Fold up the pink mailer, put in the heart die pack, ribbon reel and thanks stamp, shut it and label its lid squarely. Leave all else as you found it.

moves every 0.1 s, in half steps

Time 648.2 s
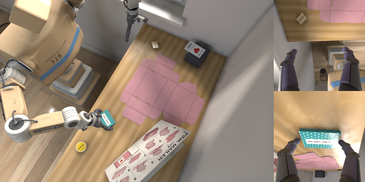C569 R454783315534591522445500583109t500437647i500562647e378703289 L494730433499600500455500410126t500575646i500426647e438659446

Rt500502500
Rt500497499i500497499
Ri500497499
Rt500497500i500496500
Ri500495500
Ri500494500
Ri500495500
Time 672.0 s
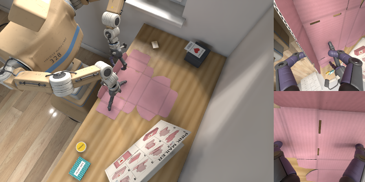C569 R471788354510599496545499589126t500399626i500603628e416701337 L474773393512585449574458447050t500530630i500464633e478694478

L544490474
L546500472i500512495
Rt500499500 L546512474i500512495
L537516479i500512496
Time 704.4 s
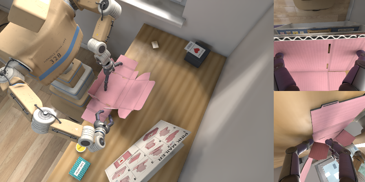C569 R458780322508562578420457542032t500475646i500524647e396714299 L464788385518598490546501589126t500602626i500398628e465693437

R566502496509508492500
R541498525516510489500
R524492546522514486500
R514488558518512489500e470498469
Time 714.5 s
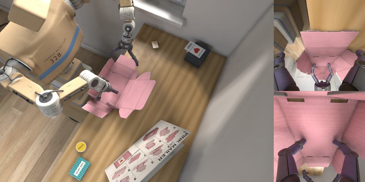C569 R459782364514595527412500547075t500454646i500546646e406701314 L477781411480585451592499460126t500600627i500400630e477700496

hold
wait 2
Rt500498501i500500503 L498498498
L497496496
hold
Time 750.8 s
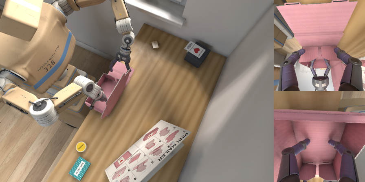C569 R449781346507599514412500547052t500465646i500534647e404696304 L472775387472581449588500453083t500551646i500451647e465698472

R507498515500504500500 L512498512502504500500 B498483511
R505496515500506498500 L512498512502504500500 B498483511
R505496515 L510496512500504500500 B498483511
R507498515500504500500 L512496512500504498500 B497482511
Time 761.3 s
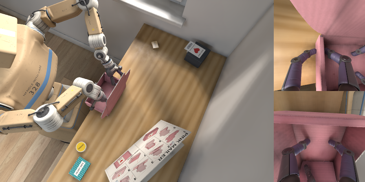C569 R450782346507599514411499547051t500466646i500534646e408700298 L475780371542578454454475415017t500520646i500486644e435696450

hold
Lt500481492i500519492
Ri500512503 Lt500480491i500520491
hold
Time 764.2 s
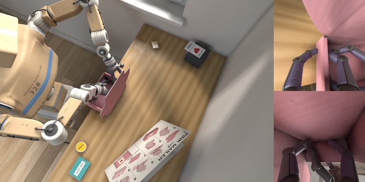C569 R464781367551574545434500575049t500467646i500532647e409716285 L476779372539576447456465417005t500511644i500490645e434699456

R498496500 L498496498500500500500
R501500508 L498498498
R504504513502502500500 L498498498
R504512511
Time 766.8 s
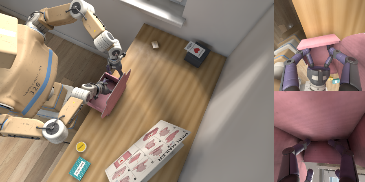C569 R466783369552572545434500575050t500466646i500533647e409718288 L467763376492598482582497444056t500537646i500464646e433687427

L496524503501478508500e509520492
Rt500502499 L496524503
Ri500504501 L496520503
L496526501
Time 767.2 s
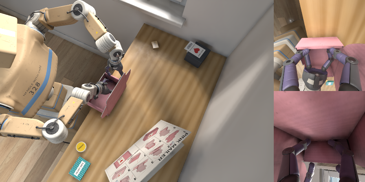C569 R465783369552572545434500576048t500468645i500532647e409718288 L467766376490598482588500452057t500538646i500464645e434689427

Rt500499500 L498528500
R497504496 Lt500500501i500499502
R491496481t500498501 L499528504i500499503
R482486467 L499530504
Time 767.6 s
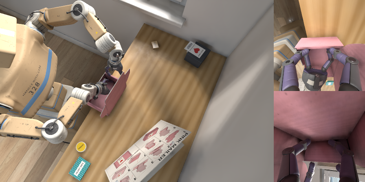C569 R465782368552573545435499576051t500467646i500535647e409718287 L467766376491598481588499452057t500537645i500463645e434690427

R485484472 Lt500501502
Ri500499499 Li500499504
R500496500i500497499
R500498500500502500500
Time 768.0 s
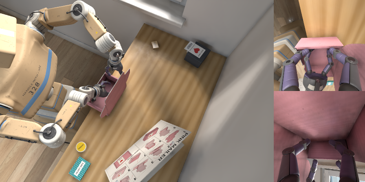C569 R463781364552573545434500576052t500466646i500535647e408717283 L467766376491598481588499452057t500537646i500463646e434690427

R500498500 L496532503
Lt500502501
hold
Li500499504
Lt500502501
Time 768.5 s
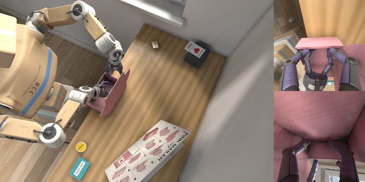C569 R463781364552573545435500576051t500466646i500534647e408717283 L467766376490598482588500452057t500537646i500463646e434690426

R500498502
Lt500502501
Li500497503
R500498500
hold
L498534502
L498538502i500496503
L498540502
hold
Li500496503
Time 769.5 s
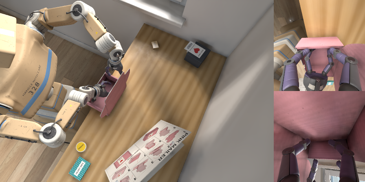C569 R463781364552573545435500576051t500466646i500534647e408717283 L467766376490598482588500452057t500537646i500464646e434690426

hold
hold
R493498493493486505500 L498524502t500502500i500496503
R485498484486472511500 L496506503i500495503
R482498479484466513500 L498490502i500495503
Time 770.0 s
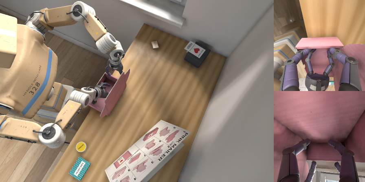C569 R462781363545577546428501570051t500466646i500534647e408715282 L467766376489598482588501452058t500538646i500464647e433689426

R478496481484466513500 L499474504498500498500
R476496482482466513500 L514466520489500504500t500499500
R480496481484468513500 L533466535479502510500i500502498
R501500482490480510500 L544474543476502512500i500504498
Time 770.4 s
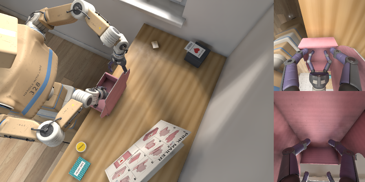C569 R458781358525586545413500549051t500466646i500534647e408710284 L472760381485595473588501452060t500538646i500461648e433688428

R521500480 L543476539476500512500i500503498
R531498480 L527482524485500507500
R533498480
R535498478
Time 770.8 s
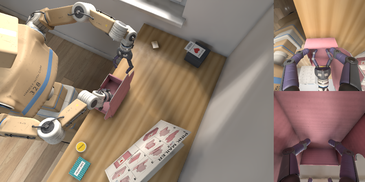C569 R465781355523587544412500548051t500466646i500534647e408709286 L477757385481592465587500452058t500538646i500463647e434689427

R531498480
R520498486
hold
hold
hold
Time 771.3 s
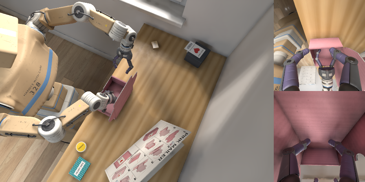C569 R469781352524587544412500548051t500466646i500534647e409709288 L477757385481592465588500452058t500538646i500463647e434689427

hold
hold
R494498499 L492500499
hold
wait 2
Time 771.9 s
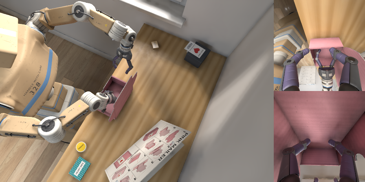C569 R468781352524587544412500548051t500466646i500534647e409709288 L477757385481592465588500452058t500538646i500463647e434689428

R494460499
R490422502t500499500i500501500
R484398503
R475404498498502500500t500494500i500506500
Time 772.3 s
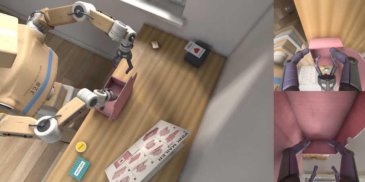C569 R467769353524587544412500548052t500466646i500534647e407702287 L477757385481592465588500452058t500538646i500463647e434689428

R461424474494512503500e479444475
R444456449491522506500t500495500i500505500
R432484427487528506500t500491500i500509500
R429494417483532509500t500495500i500506500
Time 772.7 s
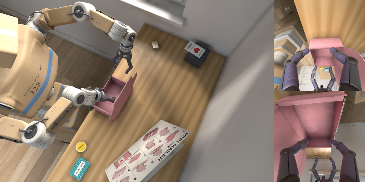C569 R458758344528589535420501559066t500458646i500541647e402692278 L477757385481592465588500452058t500538646i500463647e434690427

R426500412483534509500t500488500i500513500
R426500414483534509500t500495500i500506500e466466455
R425500410481534509500t500486500i500514500e459452463
R428500411483534509500t500495500i500505500e458452469
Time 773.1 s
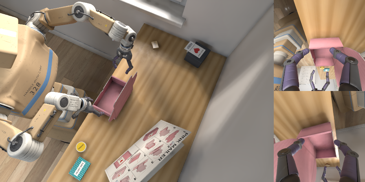C569 R443758325529594518436506576089t500447647i500552647e395685267 L477757385481592465588500452058t500538646i500463647e434690427

R435502408485534509500t500488499i500513499e456460467
R445500404489534508500t500497499i500504499e453468462
R458500402493532505500t500491500i500510500e456484457
R470500400494530501500t500497500i500503500e451488454
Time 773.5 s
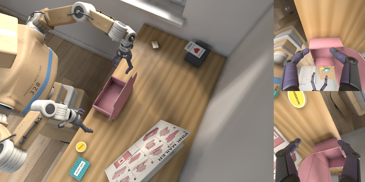C569 R433759308528596505453509588106t500438646i500561647e385679259 L477757385481592465588500452058t500538646i500463647e434690427

R483500391498530498500t500494500i500505500e446498447
R495498391501530496500t500497500e447514440
R503496388505530495500e448528438
R505496389505528493500e450530444
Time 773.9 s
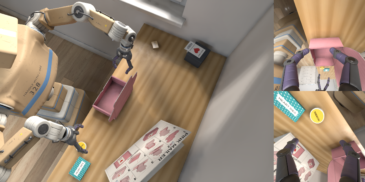C569 R431759282531595499476509597120t500431646i500567647e373681246 L477757385481592465588500452058t500538646i500463647e434690427

R505496388505528493500e451532452
R505496388503530493500e454530459
R505496389503530491500e458528467
R507496387505530491500e463526472
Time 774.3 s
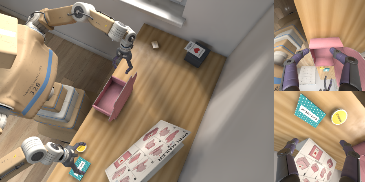C569 R433759258535594496496506600120t500431646i500568647e362687236 L477757385481592465588500452058t500538646i500463647e434690427

R507496389505528491500
R507496389503528493500
R505496389503530493500
R506496395503528493500
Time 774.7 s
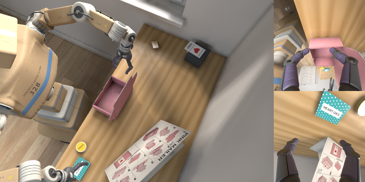C569 R435758234538592492517501599120t500431646i500568647e356692232 L477757384481592465588500452058t500538646i500463647e434690427

R503496435501518494500
hold
hold
R499494504
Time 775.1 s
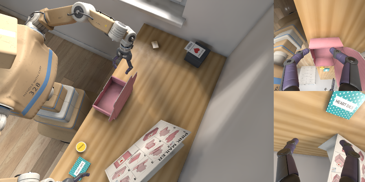C569 R436758226540591490525500597120t500431646i500568647e354694231 L477757385481592465588500452058t500538646i500463647e434690427

B500501499
B501507495
B503520486
B505535475
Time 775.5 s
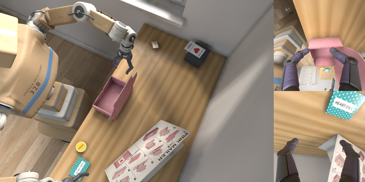C569 R434759226540591489526500596120t500431646i500568647e353694234 L478757385480592466587500450058t500538646i500463647e436690429

B508546466
B510555460
B511562455
B511563454
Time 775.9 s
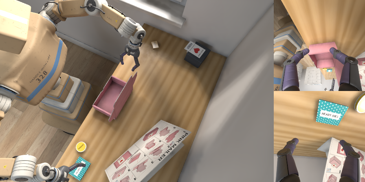C569 R427758239538591485537500593120t500431646i500568647e347694254 L488758391476592468581500441058t500538646i500463647e451690439

B510559456
B509553461
B506541470
B504529479
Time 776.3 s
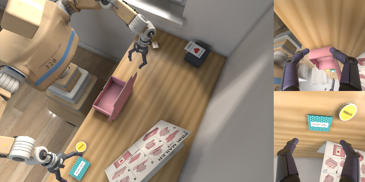C569 R421758251536591480547500588120t500431646i500568647e343694274 L499758396473592471574500432058t500538646i500463647e467690447

B502515489
hold
hold
hold
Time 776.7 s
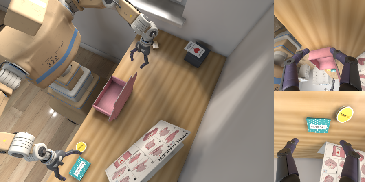C569 R420758252536591480549500587120t500431646i500568647e342694278 L500757395472592471572500431058t500538646i500463647e469690448

hold
hold
R502528498500502500500
R502556489
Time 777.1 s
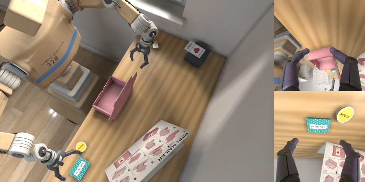C569 R420760252536591480549500587120t500431646i500568647e343695278 L500757396472592471572500431058t500538646i500463647e469690448

R502546489500502500500
hold
R499496504
hold
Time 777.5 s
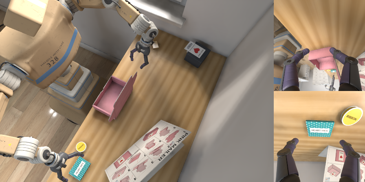C569 R420767250535591480550500587120t500431646i500568647e343698277 L500757395472592471572500431058t500538646i500463647e469690448

R498502502
R502526502
R504552501
R506558501
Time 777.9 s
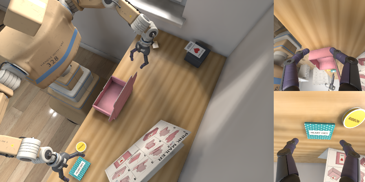C569 R421772250535591480550500587120t500431646i500568647e344700276 L500757396472592471572500431058t500538646i500463647e469690448

R506548499
R506540499
R506530499
R504518501
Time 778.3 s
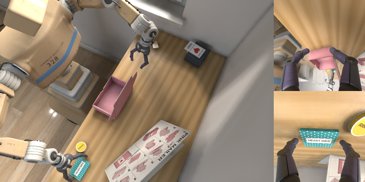C569 R423782249535591480550500587120t500431646i500568647e346704276 L500757395472592471572500431058t500538646i500463647e469690448

hold
hold
Rt500506500i500495500
hold
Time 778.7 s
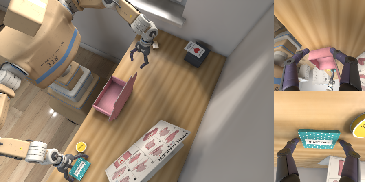C569 R423783249535591480550500587117t500433646i500566647e347704276 L500757396472592471572500431058t500538646i500463647e469690448

Ri500495500
Rt500502500i500495500
Ri500495500
R498496502t500502500i500495500
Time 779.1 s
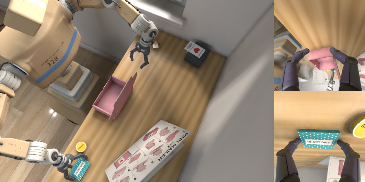C569 R423783249535591480550500587104t500438646i500559647e347704275 L500757396472592471572500431058t500538646i500463647e469690448

Rt500503500i500495500
Rt500503500i500495500
Rt500503500i500495500
Rt500499500i500499500
Rt500505501i500491501
Rt500511501i500483501
Rt500515501i500478500
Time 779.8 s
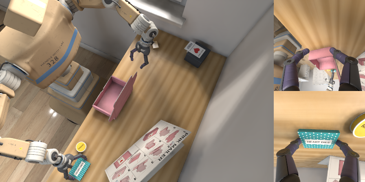C569 R423783249535591480550500587095t500442646i500553647e346704276 L500757396472592471572500431058t500538646i500463647e469690448

hold
Rt500516500i500477499
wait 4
R501496504
R501494506
hold
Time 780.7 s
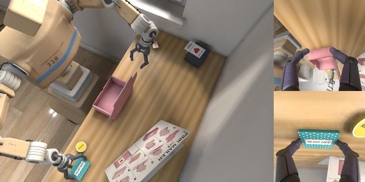C569 R423783250535591480550500587093t500443646i500553647e347704276 L500757395472592471572500431058t500538646i500463647e469690448

hold
hold
R498458502
R498420502
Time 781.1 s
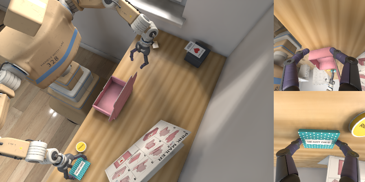C569 R423780250535591480550500587093t500443646i500553647e346703276 L500757395472592471572500431058t500538646i500463647e469690448

R501396506
R502400512
R506420535498502502500
R513446565496502503500
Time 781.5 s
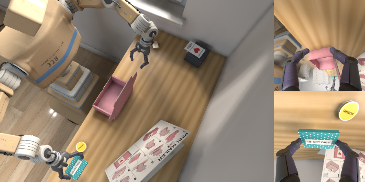C569 R424761253535591479550501587093t500443646i500553647e346696278 L500757396472592471572500431058t500538646i500463647e469690448

R520472590494502501500e527466514
R522486604494504501500e536460518
R522492612494504503500e551460522
R524494612494502503500e560454530
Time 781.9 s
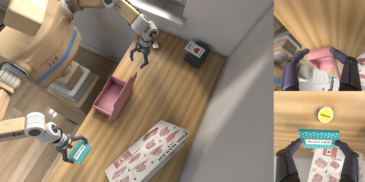C569 R428758272534590474552505585093t500443646i500553647e353688281 L500757396472592471572500431058t500538646i500463647e469690448

R525494609494500503500e567454537
R526496611496496503500e571450548
R529496609499492504500e573452556
R533496606499488506500e575464558
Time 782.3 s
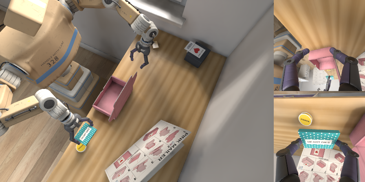C569 R434757294532590471550510586093t500443646i500553647e367677291 L500757396472592471572500431058t500538646i500463647e469690448

R536498603501482508500e573478554
R541498605501478508500
R541500605502474510500
R540500603504472510500
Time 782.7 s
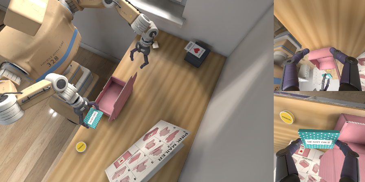C569 R441757313531592475539512591093t500443646i500553647e381673303 L500757396472592471572500431058t500538646i500463647e469689448

R542500602504472510500
R542500600504474510500
R542500600502474510500e553502572
R546500598503474506500e547504571
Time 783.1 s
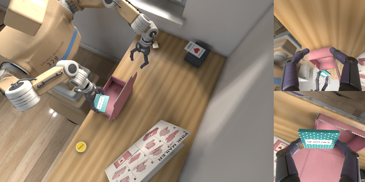C569 R451758337527595483517513598093t500443646i500553647e393674317 L500758396472592471572500431058t500538646i500463647e469689448

R556496573509478494500e533516537
R563500548517484481500e522532496
R555526523517492479500
R535556504513496481500
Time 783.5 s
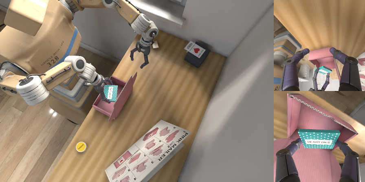C569 R463761350536593494506504600093t500443646i500553647e398678320 L500758396472592471572500431058t500538646i500463647e469690448

R518582499
R504594497503500493500
R496580499
R493554497
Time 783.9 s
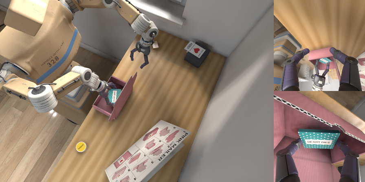C569 R466777350540592497505501600093t500443646i500553647e403690317 L500758396472592471572500431058t500538646i500463647e469690448

R496524499
hold
R498498498
hold
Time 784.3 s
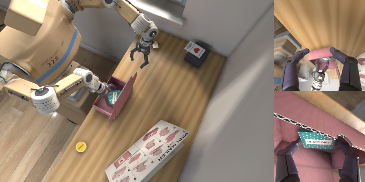C569 R465782350541591497505501600093t500443646i500553647e404693316 L500757396472592471572500431058t500538646i500463647e469690448

hold
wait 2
R496496499
hold
R498498498
